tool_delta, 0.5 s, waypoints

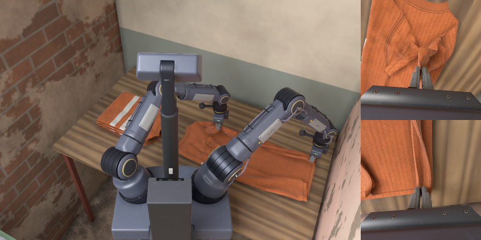R 638 1288 1008, 2 100 4, 45 -5 89, 4. L 189 1231 1171, 3 100 5, 19 -5 98, 5. Base. Camera 1340, 0 71 70, 100 0 0

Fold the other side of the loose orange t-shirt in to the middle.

R502487507485500500496 L512461525487495484495 B500500500
